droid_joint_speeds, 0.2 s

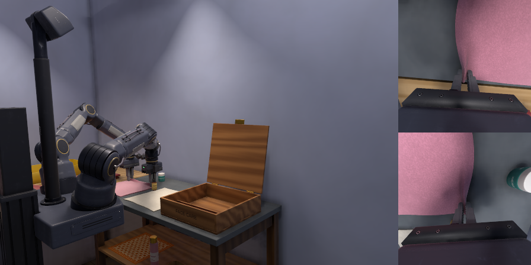R joints -26 90 23 33 -42 74 -44, 566 161 15, -1 0 -100, 100 2 -1, 5. L joints 26 55 12 70 -36 55 -86, 562 372 15, -1 0 -100, -100 -3 1, 12. Torso joints 507. Base. Camera -480 -1206 494, 72 69 -12, 69 -72 -3

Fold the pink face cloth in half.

[0.00, 0.00, 0.00, 0.01, 0.00, 0.00, 0.00, 0.93, 0.02, 0.01, 0.02, -0.03, 0.03, 0.03, -0.03, 0.95, 0.000, 0.000, 0.000, 0.00]
